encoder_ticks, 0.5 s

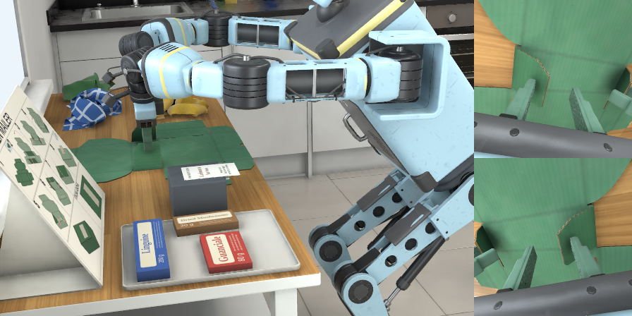R joints 132 34 -95 78 108 -77 43, 623 -155 63, 0 31 -95, 0 -95 -31, 50. L joints 129 10 -90 64 103 -77 54, 622 -18 63, 0 -30 -95, 0 -95 30, 50. Torso joints 258. Base. Camera 668 1635 570, -15 -93 -33, -98 18 -5
3547,2431,970,2934,3278,1171,2534,50,3517,2157,1020,2781,3219,1169,2658,50,258,0,0,2048

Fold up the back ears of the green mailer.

3511,2438,964,2942,3293,1238,2513,50,3481,2165,1013,2788,3226,1238,2646,50,257,0,0,2048
